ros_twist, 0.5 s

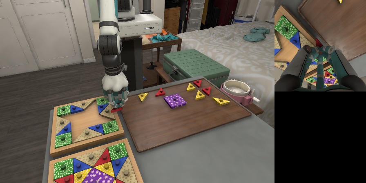R 565 -133 89, 1 0 -100, 100 3 1, 9, tips 0 -13 147, 12 -4 147, 8 10 147, -7 10 147, -11 -3 147. Base. Camera 1124 -172 537, -80 18 -58, 25 97 -4

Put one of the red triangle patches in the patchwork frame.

twist: {linear: {x: -0.150, y: -0.183, z: -0.010}, angular: {x: 0.00, y: 0.00, z: 0.00}}
gripper: {position: 0.000}
thumb: {thumb_x: 0.000, thumb_y: 0.000, thumb_z: 0.000}
index: {index_x: 0.000, index_y: 0.000, index_z: 0.000}
middle: {middle_x: 0.000, middle_y: 0.000, middle_z: 0.000}
ring: {ring_x: 0.000, ring_y: 0.000, ring_z: 0.000}
little: {little_x: 0.000, little_y: 0.000, little_z: 0.000}
cmd_vel: {linear: {x: 0.000, y: 0.000}, angular: {z: 0.000}}
